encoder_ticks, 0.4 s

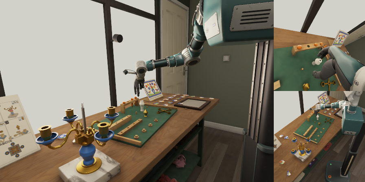R joints 4 60 -15 93 21 -79 88, 454 -516 168, 0 0 -100, 32 -95 0, 56, tips 15 12 124, 24 82 125, 6 83 126, -10 40 66, -21 39 59. Torso joints 892. Base. Camera 248 553 399, 19 -96 -19, -98 -18 -4
2090,2732,1874,3108,2292,1154,3051,56,15,12,124,24,82,125,6,83,126,-10,40,66,-21,39,59,892,0,0,2048

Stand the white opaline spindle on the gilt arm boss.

2096,2706,1882,2956,2282,1218,3068,56,15,11,124,24,82,125,6,83,126,-10,40,65,-21,39,59,892,0,0,2048
